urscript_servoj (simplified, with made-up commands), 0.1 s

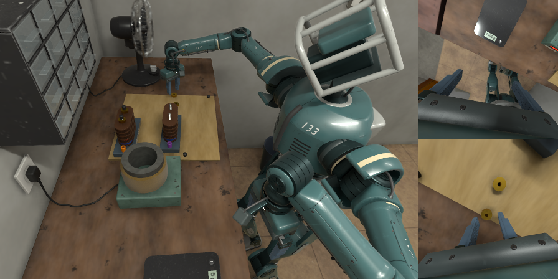R joints 77 90 -88 80 -88 79 -130, 358 -609 954, 1 1 -100, 87 49 1, 42. L joints 108 63 -75 123 -65 110 -114, 329 248 1178, 0 -1 -100, 0 -100 1, 110. Torso joints 444. Base. Camera 562 462 1747, -25 -64 -72, -95 30 6
right: servoj([1.3515, 1.5697, -1.5353, 1.3977, -1.5314, 1.3856, -2.2608])
right: rq_move(157)
left: servoj([1.8792, 1.0976, -1.3036, 2.1490, -1.1313, 1.9256, -1.9876])
left: rq_move(0)
set_torso([0.444])
set_base([0.000, 0.000, 0.0000])

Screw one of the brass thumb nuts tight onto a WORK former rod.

right: servoj([1.3450, 1.5714, -1.5397, 1.4011, -1.5295, 1.3745, -2.2582])
set_base([0.000, 0.000, 0.0001])
